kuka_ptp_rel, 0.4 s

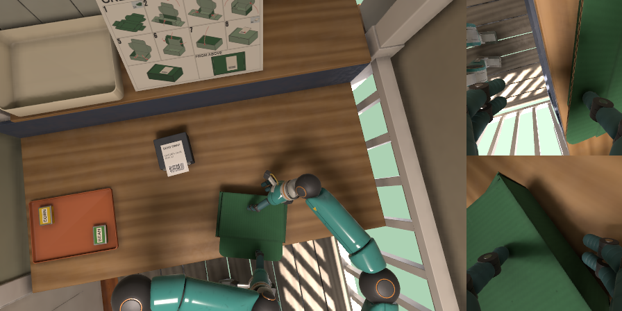R joints 103 36 -81 54 -57 70 -105, 606 -5 78, -14 51 -85, 69 -56 -45, 87, tips 0 -51 146, 12 53 147, -12 53 147. L joints 120 43 -85 122 -90 79 100, 375 5 131, 14 0 -99, 99 -8 14, 90, tips 0 54 145, 12 -53 146, -12 -53 146. Torso joints 421. Base. Camera 601 95 1089, 14 -1 -99, 2 -100 1

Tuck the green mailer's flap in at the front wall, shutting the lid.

R: PTP_REL {A1 -0.05, A2 0.05, A3 0.02, A4 0.06, A5 -0.01, A6 -0.02, A7 0.00}
R: GRIP(88.3)
R: SET_thumb({thumb_x 0.0, thumb_y -4.7, thumb_z 0.1})
L: PTP_REL {A1 -0.33, A2 -1.27, A3 -0.53, A4 -0.19, A5 -1.01, A6 -0.13, A7 1.22}
L: GRIP(89.8)
